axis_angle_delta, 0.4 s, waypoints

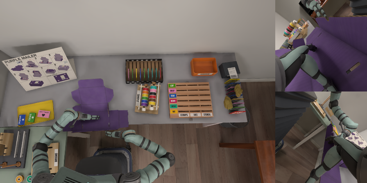R 338 -111 829, 11 10 -99, 13 99 11, 81, tips 12 -31 89, 18 110 90, -2 111 90. L 463 93 798, -1 -2 -100, -5 100 -2, 81, tips 14 31 89, 18 -110 89, 4 -110 91. Base. Camera 276 -283 2206, 27 0 -96, -3 -100 -1

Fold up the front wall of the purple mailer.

right position: -1.4 -2.1 -0.9; rotation: -0.14 0.89 0.44 2.3; thumb: 0.0 0.0 0.0; index: 0.0 0.0 0.0; middle: 0.5 0.0 0.0
left position: -0.2 0.1 -0.7; rotation: 0.61 0.65 -0.46 0.5; thumb: 0.1 -0.2 0.3; index: 0.0 0.0 0.0; middle: 0.2 0.7 0.4
base: 0.0 0.0 0.0
